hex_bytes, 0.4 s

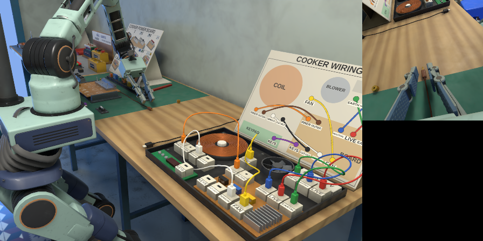R -138 406 1246, 43 64 -64, -83 0 -55, 25. Base. Camera 1257, 0 38 93, 100 0 0

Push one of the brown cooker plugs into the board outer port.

73F7EC8C88218007E6D1E800800800
